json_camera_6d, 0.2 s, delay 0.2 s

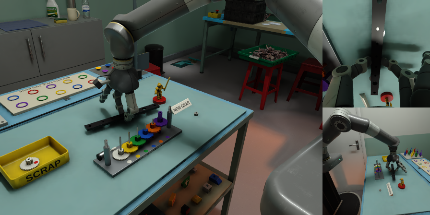R -127 21 886, -4 86 51, -57 -44 69, 20, tips 0 -23 175, 30 119 162, 0 20 177, -30 117 163. Base. Camera 493, 3 -87 -49
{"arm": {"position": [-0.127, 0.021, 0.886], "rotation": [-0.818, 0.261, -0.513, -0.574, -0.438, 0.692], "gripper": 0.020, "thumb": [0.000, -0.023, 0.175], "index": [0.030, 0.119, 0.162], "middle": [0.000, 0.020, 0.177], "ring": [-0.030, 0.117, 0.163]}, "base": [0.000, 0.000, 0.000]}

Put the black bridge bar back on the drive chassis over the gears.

{"arm": {"position": [-0.125, 0.007, 0.874], "rotation": [-0.815, 0.263, -0.516, -0.577, -0.437, 0.690], "gripper": 0.005, "thumb": [0.000, -0.001, 0.166], "index": [0.030, 0.106, 0.170], "middle": [0.000, -0.013, 0.162], "ring": [-0.030, 0.109, 0.170]}, "base": [0.000, 0.000, 0.000]}
